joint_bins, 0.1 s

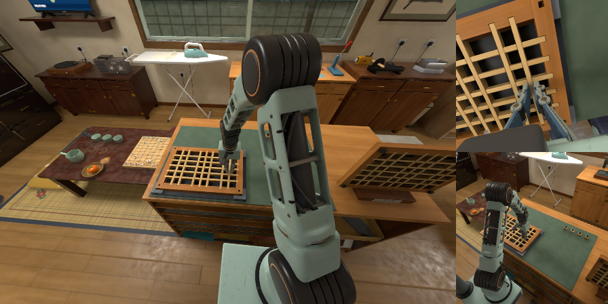R joints -22 36 1 111 0 33 22, 456 174 52, 0 0 -100, 1 -100 0, 9. Torso joints 340. Base. Head 5 48. Camera -1 142 695, 67 6 -74, 9 -100 0

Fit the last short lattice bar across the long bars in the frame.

128 128 128 128 128 128 128 37 128 128 128 128 128 128
